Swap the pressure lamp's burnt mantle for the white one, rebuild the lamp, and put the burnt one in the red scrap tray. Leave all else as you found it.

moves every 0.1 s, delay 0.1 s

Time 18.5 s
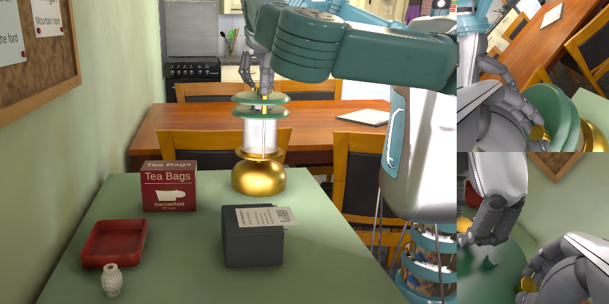C519 R521540513501600500402501478018t515531624i524564625m506563625e584492580 L523540483499600499496499400017t515469624i524437625m506436625e529507391

R499500501500451500500 L501500500501451500500
R499500500499451500500 L501500500500450500500
R499500500499448500500 L500500501500448500500
R499500500499445500500 L500500501500446500500e502473537
R499500500500442500500 L500500500500443500500
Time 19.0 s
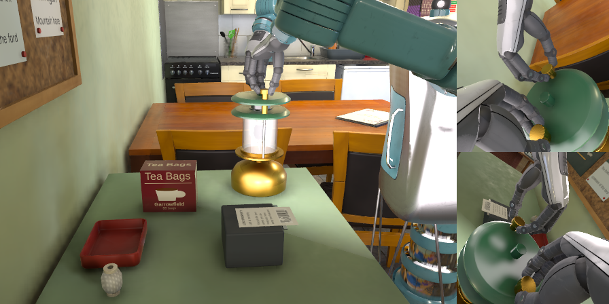C519 R520540513500600500457500410018t516531624i524564625m506563625e581505582 L524540483500600499576499435017t515468624i524436625m506436625e531495395

R499500500500440500500 L500500501500440500500
R499500500500439499500 L500500501500438500500e514474558
R500500499501439499500t499513496i499492498 L500500500499439501500e525465556
R500500499501456500500 L500500500499456501500e522474541
R500499500501479499500 L500500500500480501500
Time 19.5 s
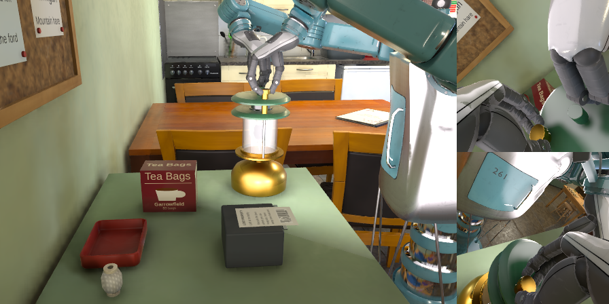C519 R520540513500600499559499419018t516532624i524564625m506564625e563509560 L524540484500600500593500536017t516468624i524436625m506436625e537480422

hold
hold
R501499500501502501500t500512497i499493498 L500500500500502500500t500488496m500506498
R501499499501506501500t500505499i499497499m500497499 L500500499500506499500t500495498i499503499m500503499
R500499500501516501500t501500500i500501500m500501500 L500500499500516499500t500501500i500499500m500499500
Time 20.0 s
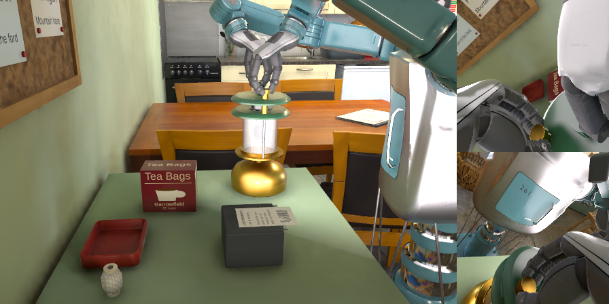C519 R520540513500600500572500431017t514532624i524564625m506564625e561508555 L524540484500600500586501551017t516469624i524437625m506436625e540478426

R500499500501528501500t501499500e514500528 L500500500500528500500t500501500
R500499500500543501500t501499500i500502500m500502500 L500500500501543500500t499501500i500498500m500498500e493502462
R501500500499555500500t500498500i500502500m500502500 L500500499500554499500t499502500i500498500m500497500
R501500500499561500500i500502500m500502500 L500500499500560499500i500498500
R501501500499561500500e537489539 L500500499501561500500e492525444
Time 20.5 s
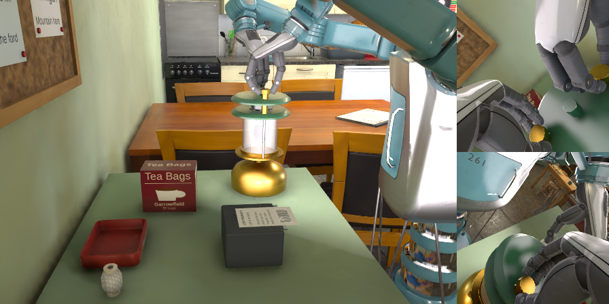C519 R520539513499600502520502402022t514529624i524566625m506566625e570508571 L524540484501600499600499493022t516471624i524434625m506434625e537480411

R501499500499557501500t500498500e534477528 L499499499501556500500t500502500
R501499500499552501500t501498500 L500499499501552500500i500499500
R501500499498549501500t501498500 L500500500501550499500
R500501499499549501500e511474500 L498500500501549499500
R500500499499550501500t500499500 L498499500501549500500e489539500
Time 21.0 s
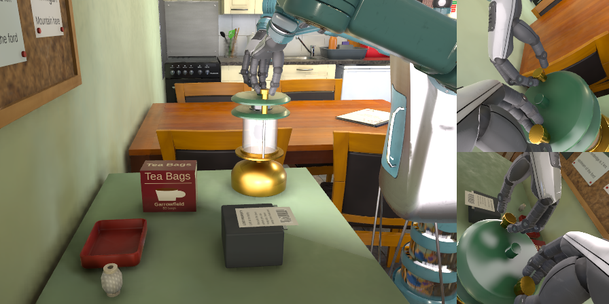C519 R521539513500600501428501431026t515527624i524568625m506567625e585499584 L524540483500600499548499412026t515473624i524433625m506432625e534493389

R501499499499552500500 L499500500500552500500e484553516
R500500499499555500500 L498501500500554500500
R499499500500558501500 L498501500500557499500
R499499499500558501500e475476454 L500500500500559500500
R500499499500541501500 L501500501500542500500
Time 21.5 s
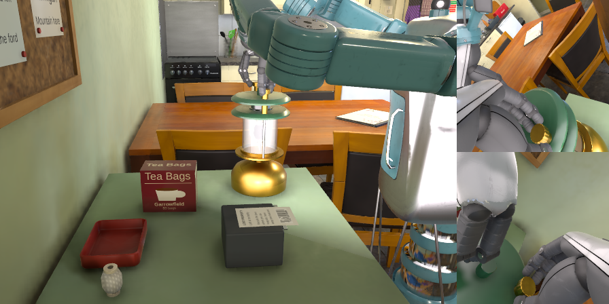C519 R521539513500600500402500520027t515526624i524568625m506567625e580485572 L523539483500600500456500410026t515474624i524432625m506432625e527512398

R500500500501518500500 L501500501500518500500
hold
hold
R501500499500500500500
hold
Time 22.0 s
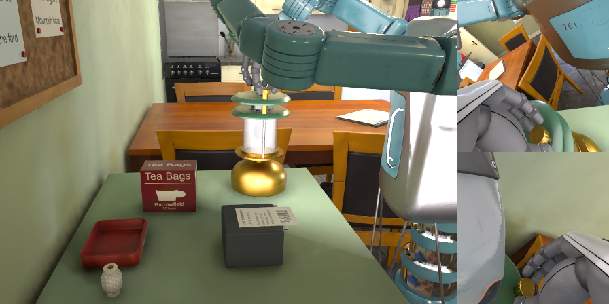C519 R521539513499600501416499554027t515526624i524568625m506567625e576481563 L523539483501600500426501433026t515474624i524432625m506432625e526513407

Rt500504500i500496500m500496500 Lt500497500i500504500m500503500
R500501500499499499500t500505500i500495500m500495500 L499500500t500496500i500505500m500504500
Ri500495500m500495500 L499501500500499501500
R500501500499498499500t500504500i500495500m500496500 L499501501500498501500t500497500i500505500m500499500
Rt500504499i499498499m500498499 L500500500t499500500i499501500m499500500
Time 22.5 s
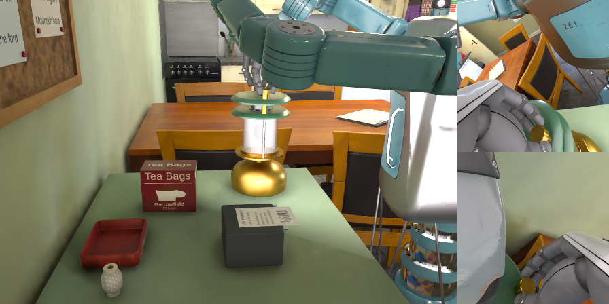C519 R521539512500600500415500553020t515529624i524564626m506564626e576481564 L523540483500600500427500432020t516471624i524436625m506435625e526513407

R501501500500498500500t501509497i499495498m500496498 L500500500500499500500t500494499i499503499m500503499
R501501500500494500500t501515495i498493497m500493496 L500500500500494500500t501489497i498506498m500506498
R500500500500483500500m500493497 L500500500500482500500t501492498i499505499m500504499
R500500500500469500500i498492498m500492497 L500500500500469500500i499505499
R500500500499455500500i499492498e520517535 L500500500500455500500t501492498
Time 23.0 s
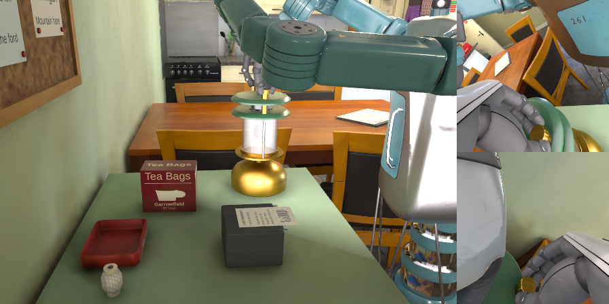C519 R521540512500600500409500542017t516531624i524563625m506563625e577483567 L523540483500600500436499423018t515469624i524437625m506436625e527513404

R500500500499447500500 L500500500500447500500t501490497i499506498m500504499
R501500500499447500500 L500500499501447500500t501488496i499507497m500505498
R500500500500449500500 L500500500501449500500t501487496
R500500500500450500500 L500500500501450500500
R500500500500451500500 L500500500501451500500t502486496i498508498m500506498
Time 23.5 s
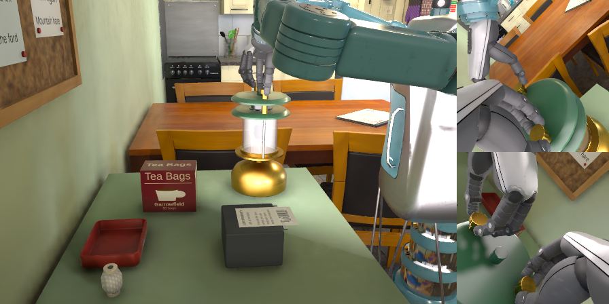C519 R521539513501600500410501457017t515531624i524563625m506563625e585494583 L524540483499600499519499402017t515469624i524437625m506437624e530506389

R500500500500450500500 L500500500500450500500
R500500500500447500500 L500500500500447500500e501473532
R500500500499444500500 L500500501500445500500
R500500500500442500500 L500500501501442500500
R500500500500440501500 L500500501501440500500e511470554
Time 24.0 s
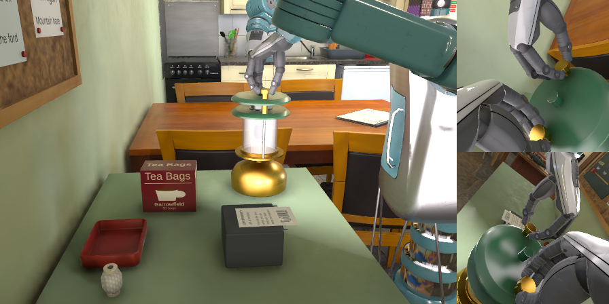C519 R520539513501600500482500402017t515531624i524563625m506563625e577506579 L524540483500600499590500457017t515469624i524437625m506437624e531494401

R500500500500438501500 L500500500500439501500e522459555
R500500500500442500500 L500500500499442501500e525465551
R500500499501463500500 L500500500500463501500
L500500500500486500500
hold
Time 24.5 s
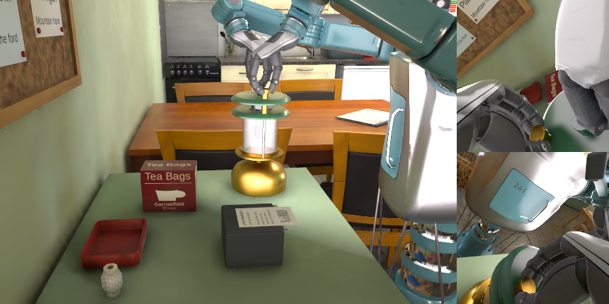C519 R520539513501600498571498429017t515531624i524563625m506562625e561508556 L524539484500600499587501550017t515469624i524438625m506437625e539480425

R500500500501500500500 L500500500500500500500
hold
hold
R500499500501502501500t500511497i499495498m500496498 L500500500501502500500t502489497i499506498m500505498
R500499500502506501500t500504499i500498499m500498499 L500500500501506500500t501496499i500502499m500502499
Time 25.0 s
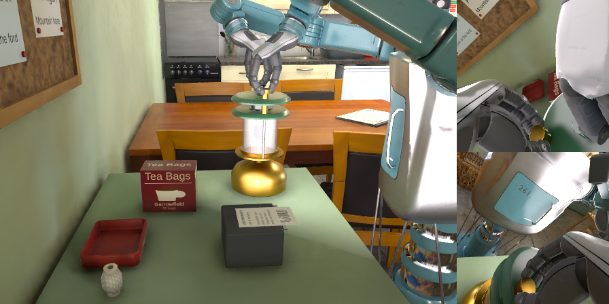C519 R520539512501600499572499431017t515531624i524562625m506562625e561508555 L524539484500600499586501552017t515469624i524437625m506437625e539480426

R500499500502515501500t500499500i500501500m500501500 L500500499501516500500t500501500i500499500m500499500e499496486
R500499500501527501500t500499500i500501500m500501500 L500500500500527500500t500501500i500499500m500498500
R501500501500542501500t500498500i500502500m500502500e523501541 L500500500500542500500t499502500i500498500m500498500
R501500501499554501500t501498500i500502500m500502500 L500500500500554499500t499502500i500498500m500497500
R501500501499560501500t501498500i500502500e538493547 L500500499500560500500i500498500e490519443
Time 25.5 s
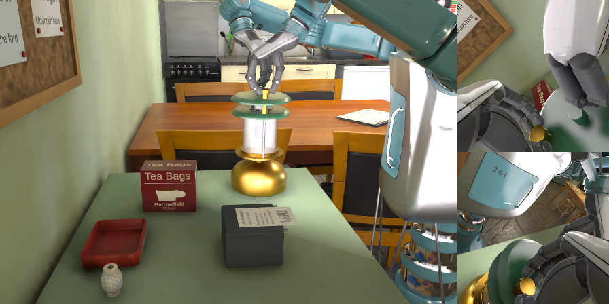C519 R520539513499600502540502409021t515528624i524564625m506565625e567508566 L524540484500600500599500515021t516471624i524435625m506435625e537479416

R501500500499561501500t501499500 L500500498500561500500i500498500
R501500500498557501500e533479527 L500500498501557500500t500501500e496525452
R500500500498552501500 L499500499501552500500t500501500i500499500
R500500500499550501500i500501500m500501500 L499499500501549500500
R500500500499549501500e510472497 L499499500501549500500t500501500
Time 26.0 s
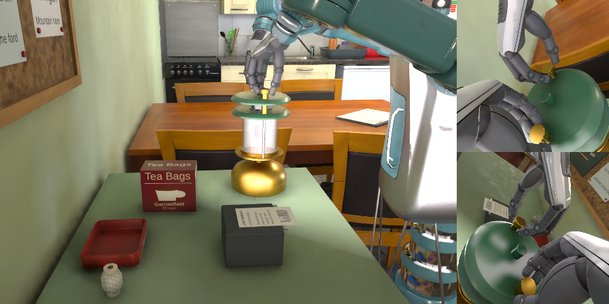C519 R521539513500600502442501419025t516527624i524566625m506566625e583500583 L524540483500600500563500422025t515473624i524433625m506433625e534491391

R500499499499549501500 L498500500500549500500e490537499
R500499499499551501500t499499500 L498500500500551500500e485552515
R500500499499553501500m500501500 L499501500500553500500e486547528
R500500499499556500500 L499502500500556500500
R500499499500559500500 L500500501500558500500
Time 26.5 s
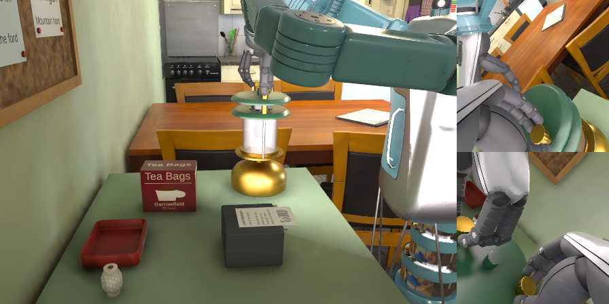C519 R521539512500600501400500496026t515526624i524567625m506567625e583486576 L523539483500600500477500403026t515474624i524433625m506433625e528512393

R500499500500544501500 L500500501500543500500
R500500500501520501500 L500500501500520500500
L501500500499505501500
L501500500
hold
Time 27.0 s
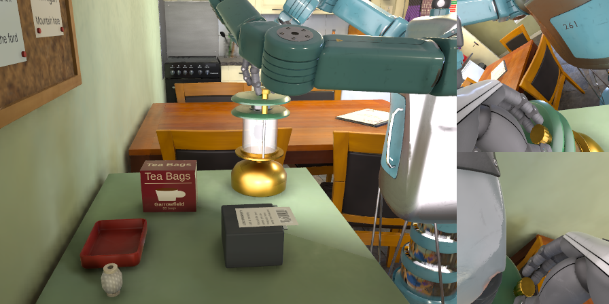C519 R521539512499600501415498553027t515526624i524567625m507568625e576480563 L523539483501600501426501433026t515474624i524433625m506433625e526515407

hold
R500501500499500499500t500503500i499497500m500496500 L500500500499499500500t500497500i500504500m500503500
R500501500498499498500t500504500i499496500m500495500 Lt500496500i500505500m500504500
R499501501499498499500i500496500m500495500 L500500500499498500500
Rt500504500i500501500m500500499 Lt500496500i499500500m500499500
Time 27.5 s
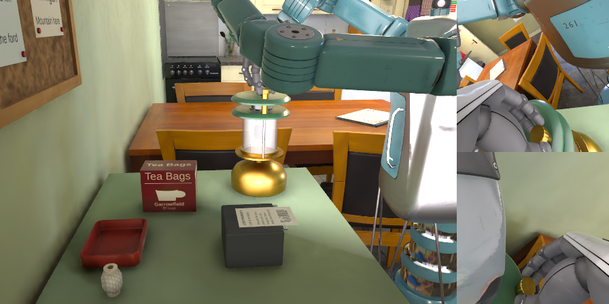C519 R521539512501600500415501553022t515529624i524565625m507565626e576480563 L523539483500600500427500432021t515471624i524436625m506435625e526515408

R500501500500498500500t500502500i500499500m500499500 L499500499500498501500t500498500i499502500m500501500
R500501499500496500500t501508498i499497499m500496499 L499500500500497501500t501492498i499505499m500504499
R500500500500487500500t501513496i499493498m499492498 L500500500500487500500t501488496i499509497m500508497
R500500500500475500500t501514496i499493498m499492497e512506521 L500501500500474500500t501487496e502497475
R500500500499460500500t501514496i499492498m500492497 L500500499500459500500t502486495i499509497m499508497
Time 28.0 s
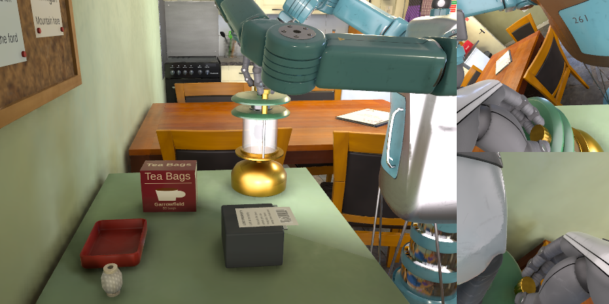C519 R521539512500600500410500544019t516530624i524564625m506564625e577481566 L523539483500600499434499425018t515469624i524437626m507436625e526515405

R500500500499448500500t500514496m500493497 L500500499500448500500t502486496
R500500501499446500500e519525533 L500500500501445500500
R500500501500449500500 L500500500501448500500m500507498
R500500500500450500500 L500500500501451500500
R500500500500450500500 L500500500501451500500e504476501
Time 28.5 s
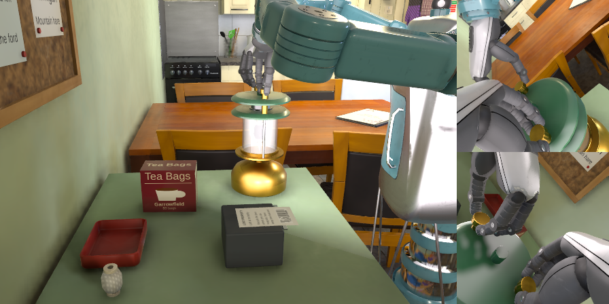C519 R521539513501600500411501454017t516531624i524563625m506563625e586492582 L524540483500600499522499403017t514469624i525437625m506437625e530508390

R499500501499450500500 L500500500500450500500
R499500501500448500500 L500500500500448500500
R499500500500446501500 L500500500500446500500
R499500500500443501500 L500500500500443501500e502477547
R499500500500440500500t498513496 L500500501500440501500e508471553
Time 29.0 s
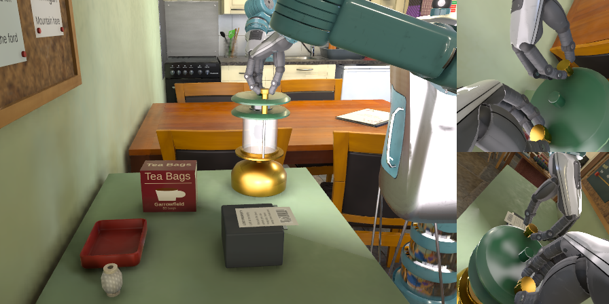C519 R520539513500600500485500401017t516531624i524563625m506563625e578505580 L524539483501600499592499461017t514469624i525437625m506437625e530496399

R499500500500438500500 L500500501500439501500e519460555
R499500500500439500500 L500500500500439501500e528456553
R500500499500456500500 L500500500500456501500t504486496i498508498e522472537
R500500499501480500500 L500500500500480501500
hold
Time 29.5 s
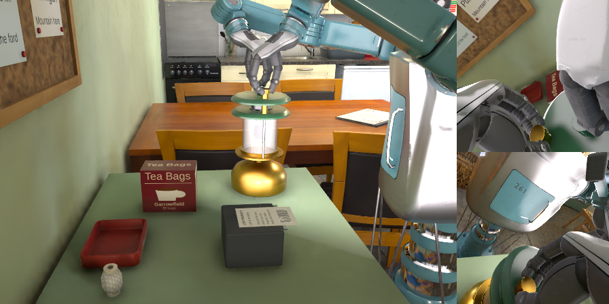C519 R520539513501600498571498430017t516531624i524563625m506563625e562507556 L524539484500600499586501551017t514469624i525438625m506437625e539479425

hold
R500500500502502501500t499512496i499494498m500494498 L500500500501503499500t503487496i498507498m500506498
R500499500502506502500t499506498i500497499m500497499 L500500500502506499500t501494499i499503499m500503499
R500499500502515502500t500499500i500501500m500501500 L500500499501516499500t500501500i501500500m500499500
R500500500501527501500 L500500500500528500500i500499500
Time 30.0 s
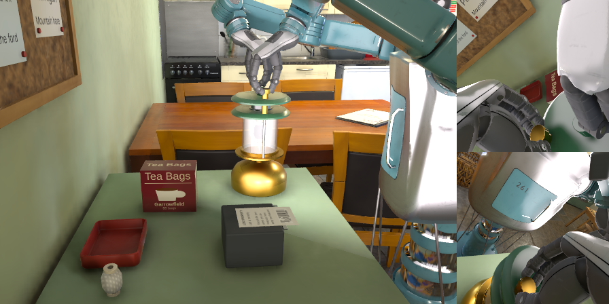C519 R520539513499600501567501426018t515530624i524563625m506563625e562507556 L524539484500600501589500546018t515470624i524437626m506437625e539479425

R500500500500542501500t501499500i500502500m500501500e523501539 L500501500500543500500t499501500i500499500m500498500e494502463
R500500501499554501500t500498500i500502500m500502500 L500501500501555500500t499502500i500498500m500497500
R501500501499560501500i500502500e537493546 L500500499501560500500t499502500i500497500m500497500
R501500500499561501500t500498500 L500499498501560500500
R501499500498557501500e533479528 L499499499501556500500t500501500i500498500e495526453
